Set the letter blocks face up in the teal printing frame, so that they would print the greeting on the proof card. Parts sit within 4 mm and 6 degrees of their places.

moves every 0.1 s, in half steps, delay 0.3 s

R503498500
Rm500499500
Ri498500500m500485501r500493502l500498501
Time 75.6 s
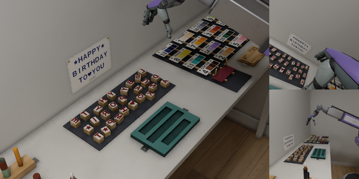C540 R507654516500600500433500574093t515490622i521603619m504605623r487605619l472601598e550613488

Ri496500500m500461494r500464501l501481507
Ri495500500m501442477r501442485l504457503
Rm502448466r503438464l509439482
Rm502469470r504460461l509451468
Ri499500500r503483471
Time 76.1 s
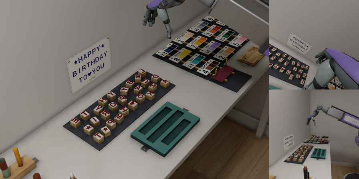C540 R507654516500600500433500574080t515490622i518603619m504568618r487572621l473583605e550613488

Rm501497493l503492483
Rl502498494
Rr500499498 B499503500
Rr500500498l501500498 B496511500
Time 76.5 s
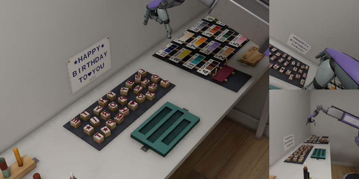C540 R507654516500600500433500574065t515490622i516603619m506537588r491532581l481533574e550613488

R503498500l501500499 B491523500
Rr500500499 B486535500
B483545501
B481551501
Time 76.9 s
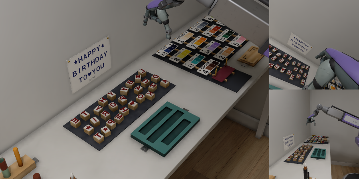C540 R506654513500600500433500574065t515490622i516603619m506537587r491532578l481533571e548613484

B479554501
B478555500
B478555500
B481551501
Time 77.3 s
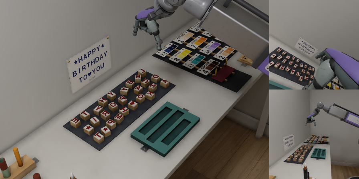C540 R495654493500600500432500574065t515490622i516603619m506537587r491531578l482532571e538613465

B483544501
B487534500
B491523500
B496512500
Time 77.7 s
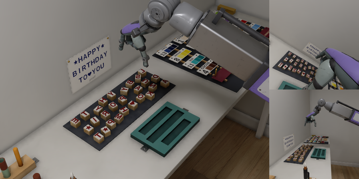C540 R485654472500600500432500574065t515490622i516603619m506537587r491531578l482532571e528613444

hold
hold
hold
hold
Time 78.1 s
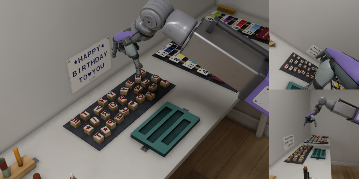C540 R483654466500600500432500574065t515490622i516603619m506537587r491531578l482532571e525613439

hold
hold
R507500507t500501500i500499500
R512504514498500499500t500505500i500496501
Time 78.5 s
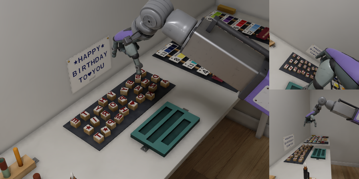C540 R482654467500600500432500574065t515490622i516603619m506537587r491531578l482532571e525613438

R522510528496498499500t500508500i500493502
R531516542494496498500t500510500i499491503
R541524562492496497500t500511500
R549528575491496496500t500511500i500494501
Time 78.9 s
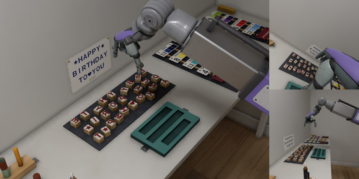C540 R484655469501600499432501573059t515494622i516600620m506537587r491531578l482532571e526614441

R558534587488496496500t500511500i500494501
R562538592488494496500t500510500i500492501
R565538594488494496500t500507500i500492501
R564538596488494496500t500505500i500491501
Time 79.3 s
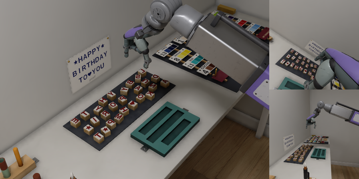C540 R493660482503600493430508571041t515507622i515591622m506537587r491531578l482532571e533617455

R564538596486494495500t500504500i500490501
R564538596486494495500t500504500
R565540594489494495500t500505500i500497500
R565540594489494495500t500505500i500498500
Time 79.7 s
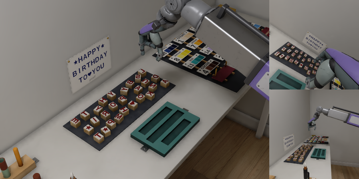C540 R505668500506599484427516567028t515515622i515580623m506537587r491531578l482532571e541622475

R562538595489494495500t500496500i500496500
R564538596486494495500t500500499i500491499m500499499r500499498l501500499
R562538595488494496500t500497500i500498500m500499500r500500499l501500500
R562540592488494496500t500503500
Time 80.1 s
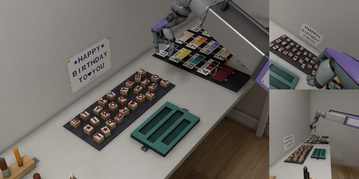C540 R517676518511597476425524562021t515520622i515575623m506537587r491531578l482532571e550628496

R556534583491496496500t500501500i500501500
R548528570491496496500t500504500i500501500
R535518547m500501500
R522512531497498498500
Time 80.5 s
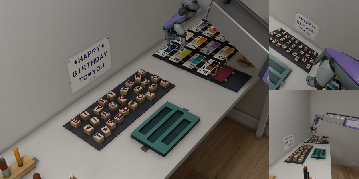C540 R528684535514594468424531557020t515519622i515572623m507536587r492531578l482532571e557634517

R512506514
R505500504
hold
hold
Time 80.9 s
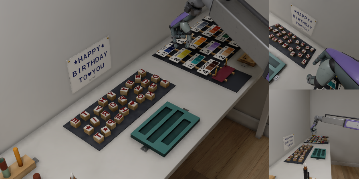C540 R533687543516593466423534555018t515522622i515573623m507537587r492531578l482532571e560636526

hold
hold
hold
R502496497
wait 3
R495500494
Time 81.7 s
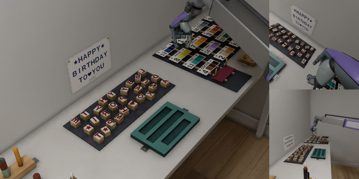C540 R533687543516593466424534555018t515522622i515573623m507537587r492531578l482532571e560636525

R488502486502500501500
R472510474503500502500
R458516462506500502500
R439524448508502503500
R427528437509502504500
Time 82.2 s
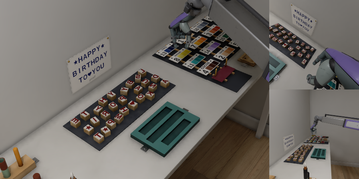C540 R531687541516593466423533555018t515522622i515573623m507537587r492531578l482532571e558637523

R417534427511502505500
R412536424511502505500
R410536423511504505500
R409536421511504505500
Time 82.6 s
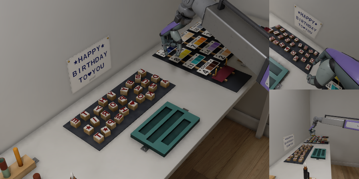C540 R519692531514595471423529557018t515522622i515573623m507537587r492531578l482532571e548642510

R407538420511502505500
R409538421511502505500
R409536421510502507500
R410536423511502508500
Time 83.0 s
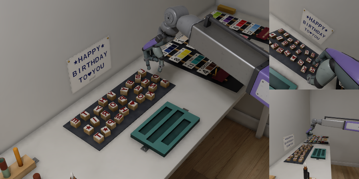C540 R501700517511597478424522561018t515522622i515573623m507537587r492531578l482532571e535649493

R409538424513502507500
R408536423513502507500
R410536423511504505500
R410536423511504505500
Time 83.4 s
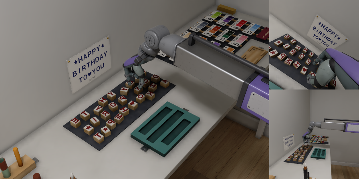C540 R483708502507599485424515563018t515522622i515573623m507537587r492531578l482532571e521657477

R410538423511502505500
R411536425511502505500
R417532430510502507500
R430528440508502506500
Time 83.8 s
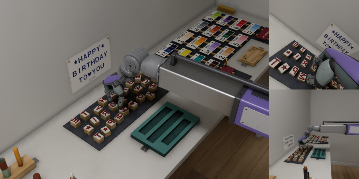C540 R465715488504600492425508566018t515522622i515573623m507537587r492531578l482532571e506664461

R451518455
R470510470503500502500
R487504488
hold
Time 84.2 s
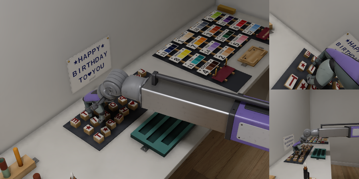C540 R449722475501600499426501567018t515522622i515573623m507537587r492531578l482532571e494671449

hold
hold
hold
hold
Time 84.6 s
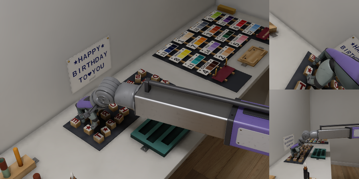C540 R446723473500600500426500567018t515522622i515573623m507537587r492531578l482532571e493672447

R504496501
hold
R503496502
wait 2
R503498500
R503500500
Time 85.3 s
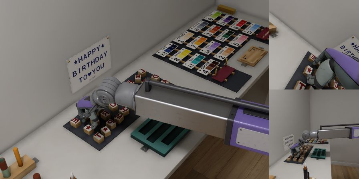C540 R446723473500600499426500567018t515522622i515573623m507537587r492531578l482532571e493671448

R503512500502494501500
R502524501502488501500
R502530501500488500500
R502524501
R501514498
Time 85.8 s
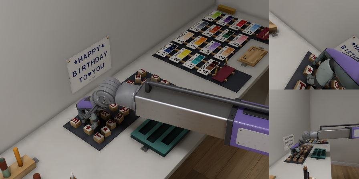C540 R446726473500600500423500564018t515522622i515573623m507537587r492531578l482532571e493674448

R503504500
hold
hold
hold
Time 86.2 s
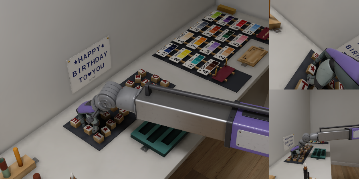C540 R446729473500600500421500562018t515522622i515573623m507537587r492531578l482532571e493677449

Rt500503500i500494500
Rt500505500i500492499
Ri500492499
Rt500505500
Rt500503499i500498500m500499499
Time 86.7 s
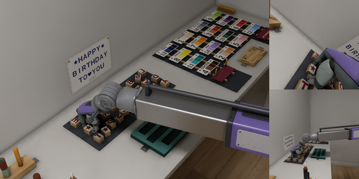C540 R446729473500600500422500562014t515524622i515568623m507537587r492531578l482532571e494677449

Rt501508497i501494499m500498497r500499497l501500498
Rt501512496i502488498m500498496r500499496l502499496
Rt501511497m500498496r500499496
R503494500i502488498m500498496r500499496l502499496
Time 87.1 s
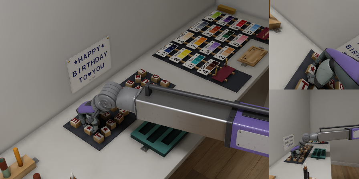C540 R446729473500600500422500562011t515526622i515567623m507536586r492531577l482532570e494677449

R503486500m500498496r500499496l501499496
R503474500m500499496r500499496l501499496
R503458500t501511497m500499496r500499496l501499496
R518452498m500499496r500499496l501500496
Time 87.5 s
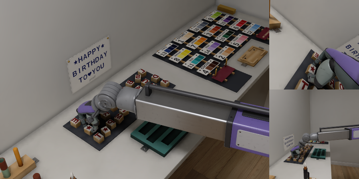C540 R446729473500600500422500562009t515526622i516566623m507533581r492530573l483531565e494676449

R548452498m500499496r500499496
R581464497m500499496r500499496l501500498
R603478498500502500500m500499496r500500496l500501498
R612490495
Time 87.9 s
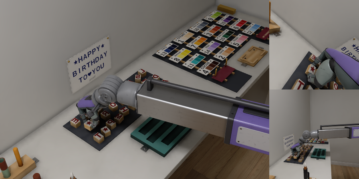C540 R450721473500600500422500562008t515526622i516566623m507532576r492529569l483530560e497670448

R615496495500502500500i501489498m500500497r500500497l500501499
R617498496500502500500
R614500496m500501498r500500497
R604502496
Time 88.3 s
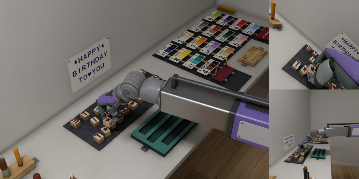C540 R470718472500600500422500563008t515526622i516566623m507531572r492529565l483531557e517668446

R592506495
R568510498
R546512498
R523508499
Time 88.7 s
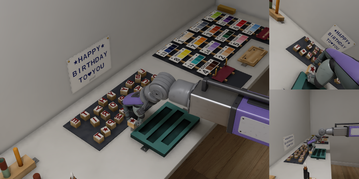C540 R490719471499600500423499563008t515525622i516565623m507532570r492529564l483531557e536668444

R510504500500502500500
R504500501
hold
hold
